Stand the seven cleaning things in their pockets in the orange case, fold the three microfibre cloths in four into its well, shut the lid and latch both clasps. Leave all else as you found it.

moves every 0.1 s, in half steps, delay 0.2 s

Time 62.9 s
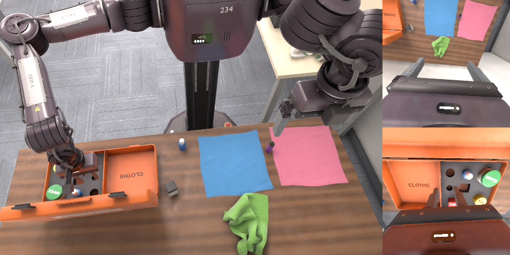C559 R414703325500600500403500474037e386611390 L553611316500600500599500512110e566554391

R581498546500484500503
R581498546500484500500
R579498545500486500500
R580498542499486498500e518490468
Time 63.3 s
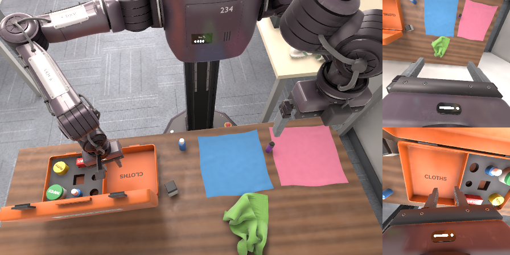C559 R431703335500600500407500463040e387611388 L553611316500600500599500512110e566554391

R580500542499486498500
R579498545502486499500
R579498545502484499503
R580498542500484500500
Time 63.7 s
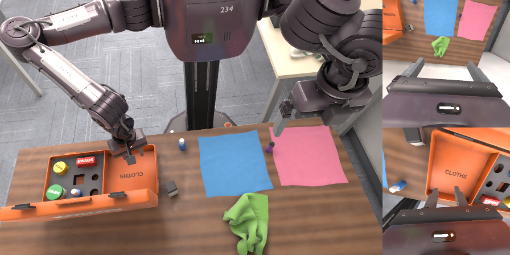C559 R449703344500600500412500453040e391609380 L553611316500600500599500512110e566553391

R579500545500486500505e547492444
R579498545500486500500e552490442
R578498543500484500500e561492442
R576500541500486500500e566498445 Le496502495
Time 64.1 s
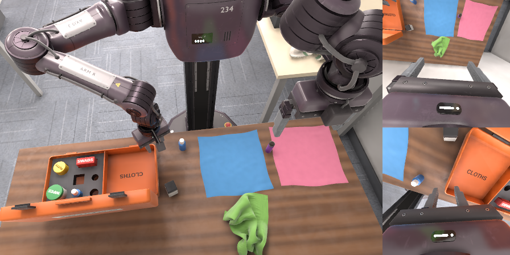C559 R466703354500600500418500443045e402608367 L553611316500600500599500512110e565554391

R569504539500488500500e563504449
R552516529499490498500e554510464
R532528518499494498500
R513534509
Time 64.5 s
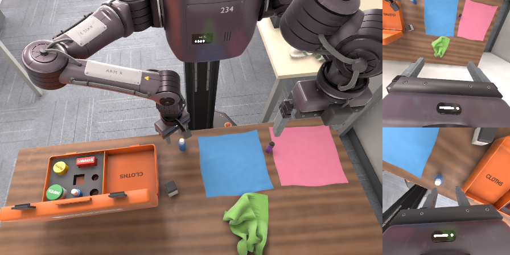C559 R482704362500600500424500435045e416608357 L553611316500600500599500512110e565554391

R501540504
R499544502
R501542502
R502540501
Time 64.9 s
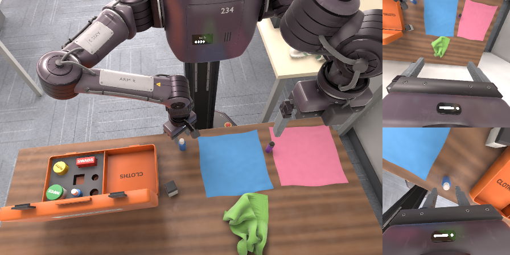C559 R484713364500600500425500434045e419614355 L553611316500600500599500512110e565554392

R502538501
R501528502
R499516502
R501506502500500500500
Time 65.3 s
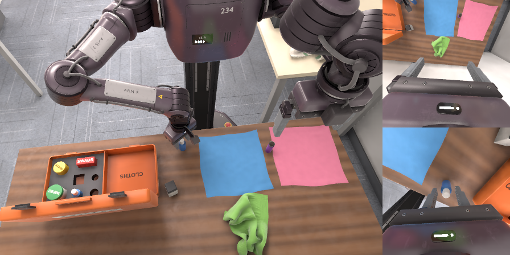C559 R485722364500600500425500434045e420619354 L553611316500600500599500512110e565554392

hold
hold
hold
R501498502500500500497
hold
